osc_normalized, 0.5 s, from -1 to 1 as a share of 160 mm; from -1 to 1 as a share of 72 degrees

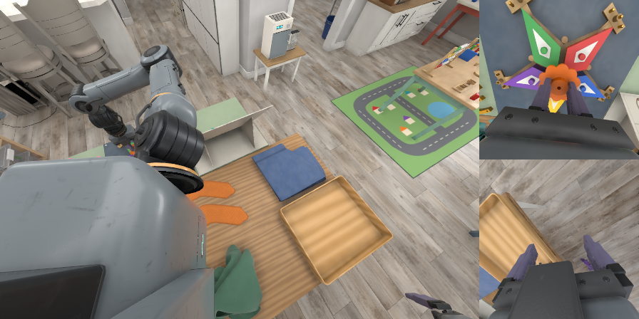R 628 -158 222, 14 2 -99, -2 -100 -2, 94. L -313 513 110, 0 1 -100, 93 37 0, 33. Base. Head 86 63. Camera 165 63 780, 3 45 -89, 100 -7 0

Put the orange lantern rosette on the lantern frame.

[0.000, 0.000, 0.000, 0.000, 0.000, 0.000, -1.00, -0.001, 0.000, -0.044, -0.007, 0.001, 0.007, 1.00, 0.000, 0.000, 0.000, 0.000, 0.000]
